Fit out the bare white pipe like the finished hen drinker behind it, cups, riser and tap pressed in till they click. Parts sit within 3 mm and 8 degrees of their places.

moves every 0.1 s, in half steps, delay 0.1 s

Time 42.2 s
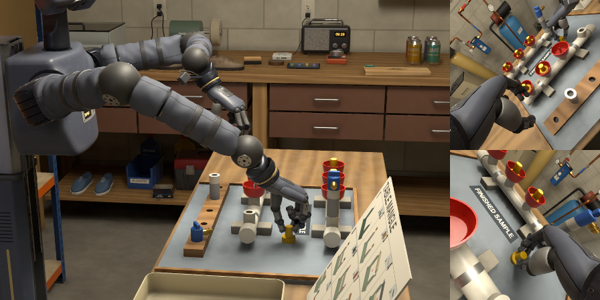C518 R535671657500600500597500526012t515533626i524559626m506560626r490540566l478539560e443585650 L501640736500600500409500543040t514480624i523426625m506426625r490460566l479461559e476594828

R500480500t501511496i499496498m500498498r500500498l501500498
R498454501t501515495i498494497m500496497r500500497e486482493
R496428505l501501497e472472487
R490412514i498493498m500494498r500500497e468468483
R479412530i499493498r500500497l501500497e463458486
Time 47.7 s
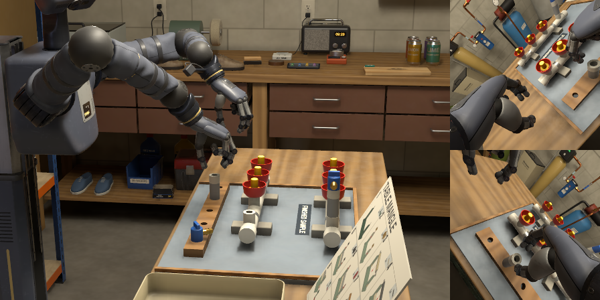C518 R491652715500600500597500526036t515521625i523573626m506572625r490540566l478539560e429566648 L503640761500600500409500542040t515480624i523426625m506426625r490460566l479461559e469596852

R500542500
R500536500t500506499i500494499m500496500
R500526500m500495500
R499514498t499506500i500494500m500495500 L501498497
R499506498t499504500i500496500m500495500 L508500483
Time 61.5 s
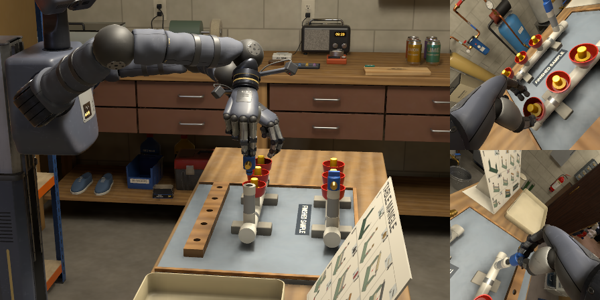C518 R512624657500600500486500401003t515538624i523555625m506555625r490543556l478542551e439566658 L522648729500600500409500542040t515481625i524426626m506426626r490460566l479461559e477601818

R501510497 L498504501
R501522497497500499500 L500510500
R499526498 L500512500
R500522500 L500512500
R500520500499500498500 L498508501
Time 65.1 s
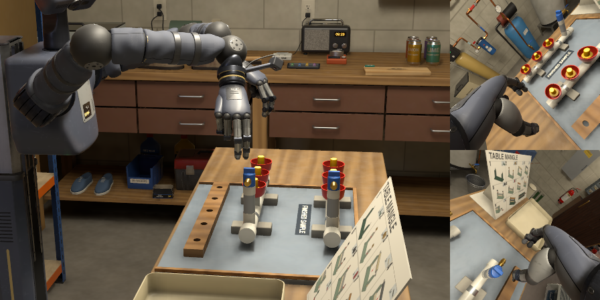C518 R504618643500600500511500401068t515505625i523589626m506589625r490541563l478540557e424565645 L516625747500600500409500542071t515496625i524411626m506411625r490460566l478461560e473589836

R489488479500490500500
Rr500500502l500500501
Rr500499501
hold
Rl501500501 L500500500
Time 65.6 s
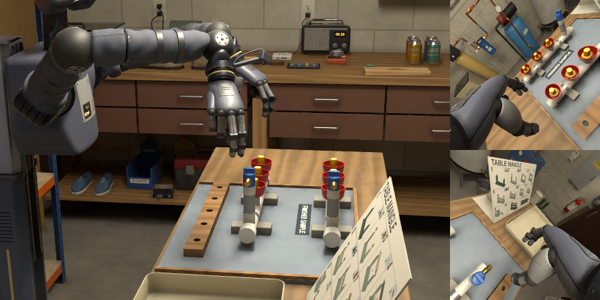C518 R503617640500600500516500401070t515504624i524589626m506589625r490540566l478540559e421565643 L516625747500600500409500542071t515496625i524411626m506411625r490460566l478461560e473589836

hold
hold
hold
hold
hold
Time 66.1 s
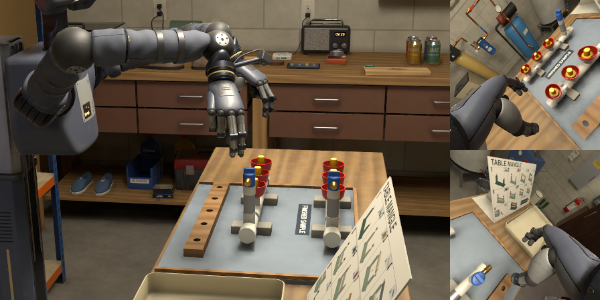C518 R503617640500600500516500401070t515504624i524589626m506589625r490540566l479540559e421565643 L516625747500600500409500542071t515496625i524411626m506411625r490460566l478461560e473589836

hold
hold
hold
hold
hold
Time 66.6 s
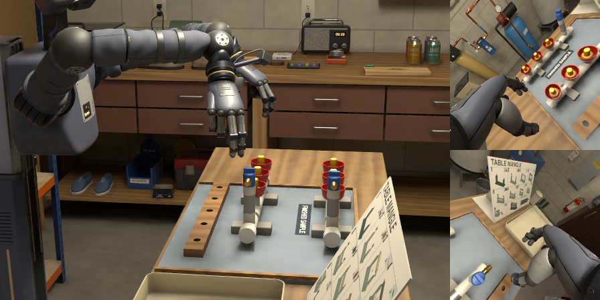C518 R503617640500600500516500401070t515504624i524589626m506589625r490540566l479540559e421565643 L516625747500600500409500542071t515496625i524411626m506411625r490460566l478461560e473589836

done
